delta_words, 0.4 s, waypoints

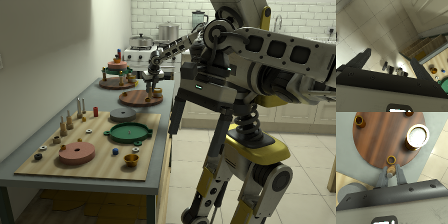R -92 473 1527, -18 93 33, 87 -1 50, 21. L 55 264 518, -24 95 -19, -62 0 78, 110. Base. Camera 575, 1 37 93, 100 -2 0

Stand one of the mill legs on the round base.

R left 7 down 2 away 10 close 20 L right 0 B500500500
